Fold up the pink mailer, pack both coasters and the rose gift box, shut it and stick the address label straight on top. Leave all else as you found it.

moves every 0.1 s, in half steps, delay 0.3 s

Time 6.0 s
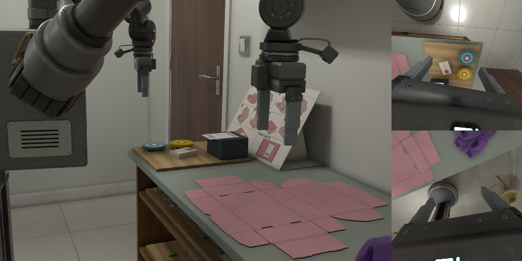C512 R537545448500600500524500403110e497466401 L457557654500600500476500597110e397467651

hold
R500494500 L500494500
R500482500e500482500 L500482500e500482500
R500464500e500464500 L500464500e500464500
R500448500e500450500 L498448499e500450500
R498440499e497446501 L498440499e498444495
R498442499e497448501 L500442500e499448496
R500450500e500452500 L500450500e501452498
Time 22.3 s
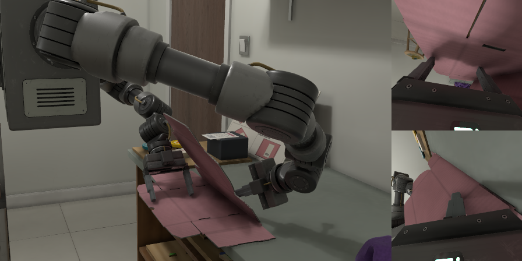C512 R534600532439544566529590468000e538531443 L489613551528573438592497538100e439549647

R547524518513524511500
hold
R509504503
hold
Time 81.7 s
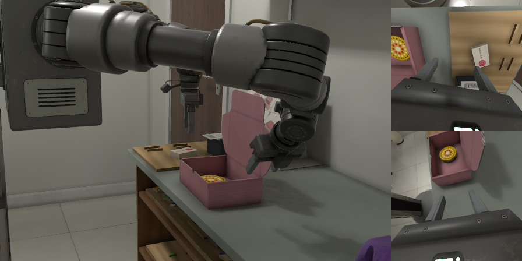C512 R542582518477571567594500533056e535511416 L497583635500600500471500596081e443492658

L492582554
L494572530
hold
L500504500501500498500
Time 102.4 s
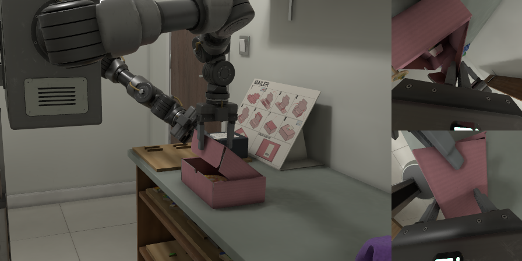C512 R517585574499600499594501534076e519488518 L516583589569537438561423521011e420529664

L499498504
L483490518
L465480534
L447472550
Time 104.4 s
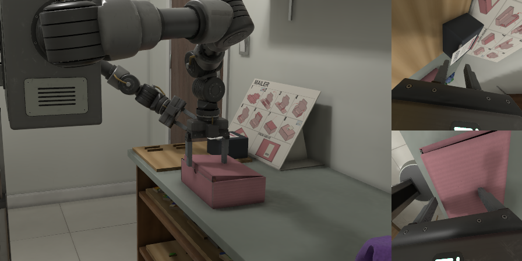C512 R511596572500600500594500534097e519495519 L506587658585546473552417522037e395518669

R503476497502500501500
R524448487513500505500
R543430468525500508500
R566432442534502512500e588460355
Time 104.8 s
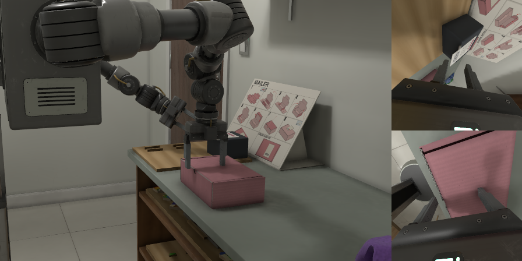C512 R510595571500600500594500534094e520494518 L506586658585546473552417522039e395518669

R577452423535500514500e584476334
R584470415535500514500
R584478417535500514500
R583478419536500512500
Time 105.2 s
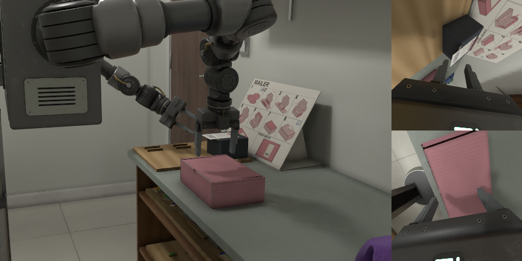C512 R521584562493598519594500534094e534487495 L506586658585546473552417522039e395518669

R577480423534500512500
R550486445523500508500
R524494474
hold
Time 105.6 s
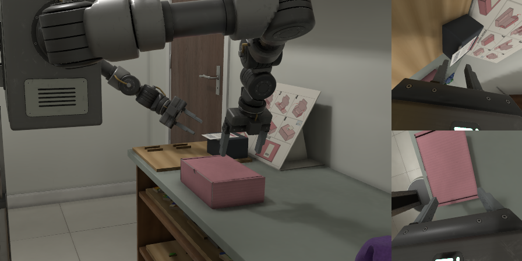C512 R536579547485590540594500534094e543491462 L506586658585546473552417522039e395518669

hold
hold
hold
R501500496
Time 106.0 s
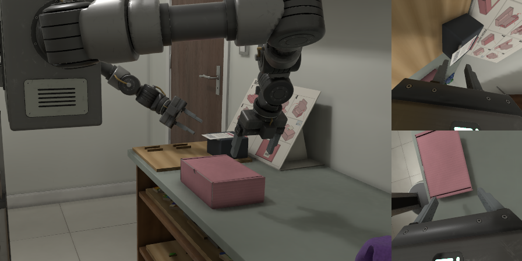C512 R539579544484588544594500534094e543492456 L506587659585546473552417522039e395518669

R501500496 L499498496
R501500496 L499498497
R499500497
hold
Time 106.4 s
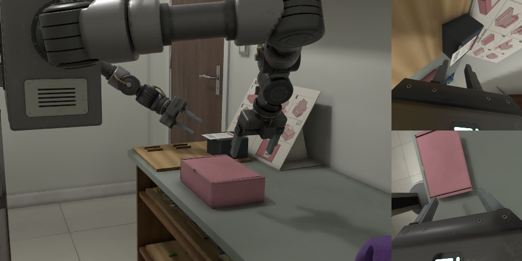C512 R540579544484588544594500534094e543492456 L506586658585546473552417522039e395518669

hold
hold
L525516489
L548530478
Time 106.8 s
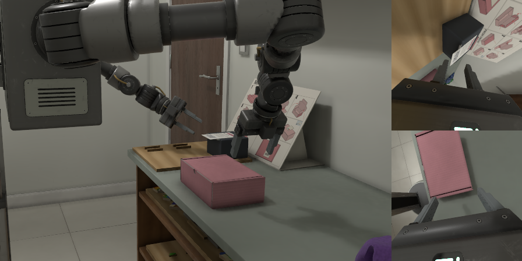C512 R539579543484588544594500534094e543492456 L506586658585546473552417522039e394518669

L558534473
L546526482502500501475
L529510491
L512498496501498498461
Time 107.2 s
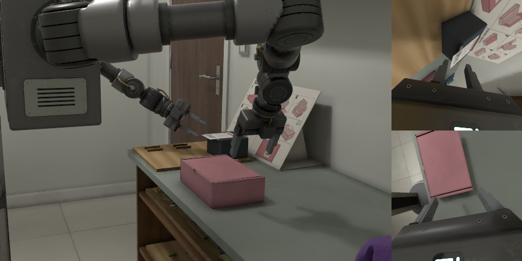C512 R540579544484588544594500534094e543492456 L514591654585546473552417522039e401522668

L504490501
L502490501500500500500
hold
L498502499
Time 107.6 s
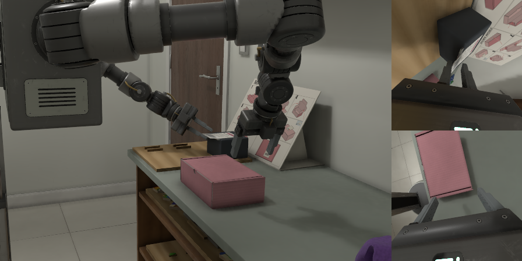C512 R539579544484588544594500534094e543492456 L517591654585545474551417522003e405524668

L500492500
L502480501
L508460503
L517450506
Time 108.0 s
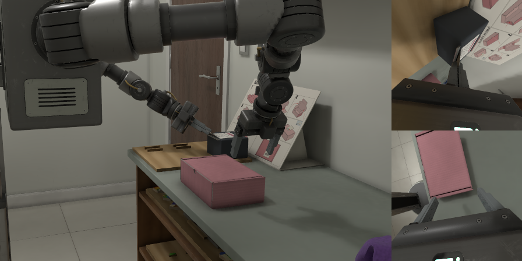C512 R539579543484588544594500534094e543492456 L517590654585546473551417522000e405523668

L533440514
L548436521e531470502
L567436527
L573440521
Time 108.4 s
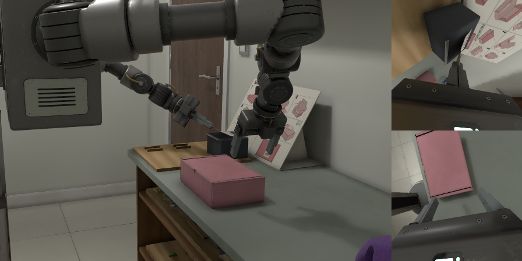C512 R539579543484588544594500534094e543492456 L520581655585546473552417522000e405519669

L548446470
L512454411499500502500
L482468367
L475478356499500502500e497492501
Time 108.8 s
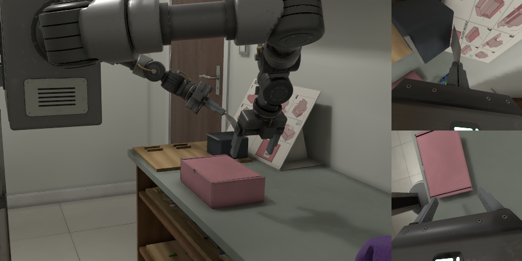C512 R540579544484588544594500534094e543492456 L532569655585546473552417522000e413515668

L477488352499502502500
L480496356499502504500
L480504354
L479506353499502504500
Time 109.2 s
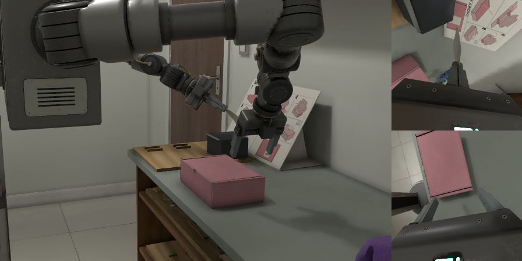C512 R539579543484588544594500534094e543492456 L528565632584547473553418522000e413513668

L478510355497502503500e564524480
L478516355497502503500e574528475
L480524356e586534466
L479526358499502504500e588546458
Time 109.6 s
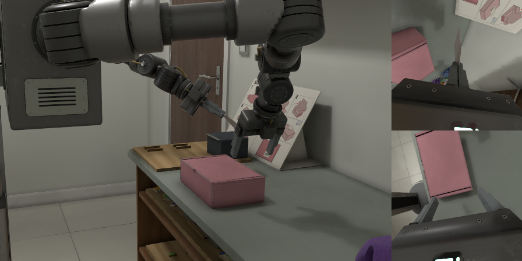C512 R539579543484588544594500534094e543492456 L525566604583549472555419522000e421517666

L479528358e593556445
L480528366e588560439
L485520408e560544453
L493510459499500502500e527520477
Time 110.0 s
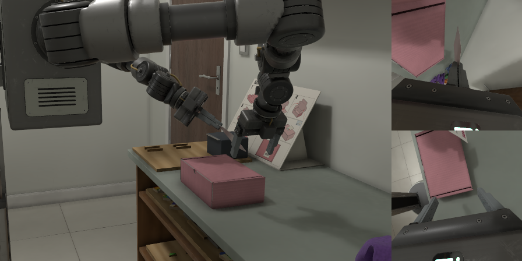C512 R540579543484588544594500534094e543492456 L521571578581550470557421523000e438525659

Le503504497
hold
hold
hold
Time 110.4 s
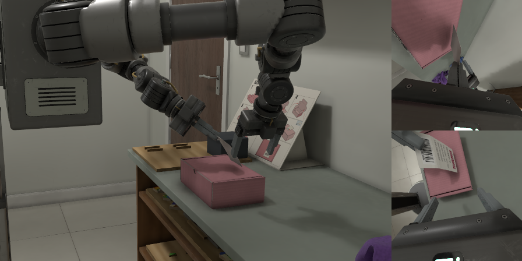C512 R540579543484588544594500534094e543492456 L519573566581550470557421523000e446530653

hold
hold
L499502502
L499502504
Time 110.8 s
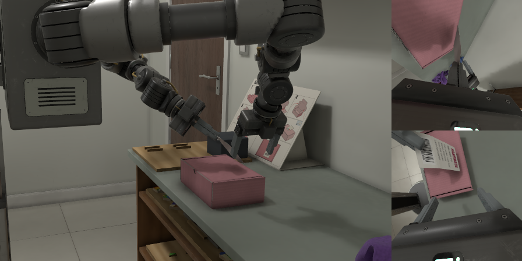C512 R539579543484588544594500534094e543492456 L519573566581551470558421523000e445530653

hold
hold
hold
L497522497
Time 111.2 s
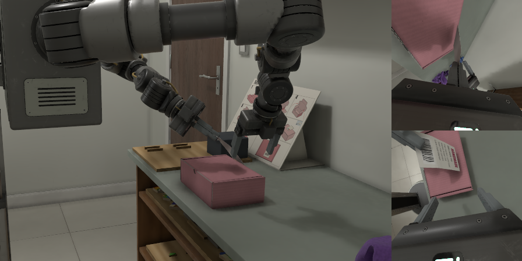C512 R539579543484588544594500534094e543492456 L519574566581551470557421523000e445531653

R501502504498500499480 L495546496
R497512528489500496500 L487568494
R491522556480498491460 L483568494501498498500e465576484
R487528576473498486461e481484642 L481564494e468566483
R486532578471498486460e470486650 L484556497e472554484
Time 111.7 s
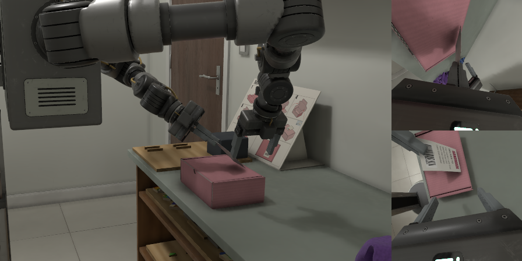C512 R540580545485589542594500534092e543492459 L518581565581551470558422523000e442539652

R485534575469498485470 L489540496500500500500e479538488
R485540569471498486463 L491526495
R480546563471500486500 L495510496
R480552552473500486500
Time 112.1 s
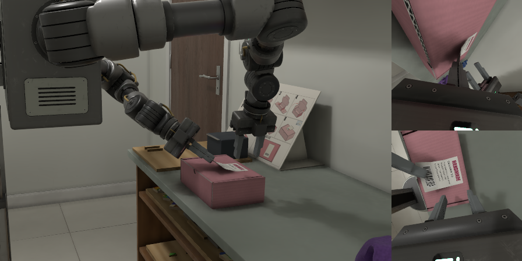C512 R537586559492596525593499536034e538490486 L515592565581551471557421523000e436549648

R483548532480500491500 L500500500
R494538513 L500500500500500500512
R501524498 L501496498
L501492498500500500515
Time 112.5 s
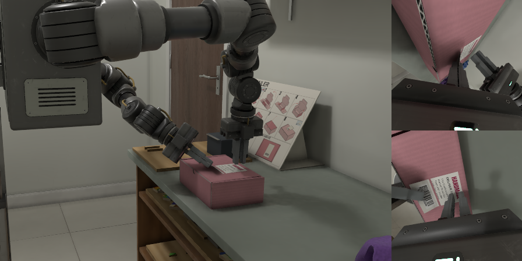C512 R533595569499600508593498536011e527495509 L515593564581550471557421523000e436551648

R501508496
L502498501
hold
L499500497
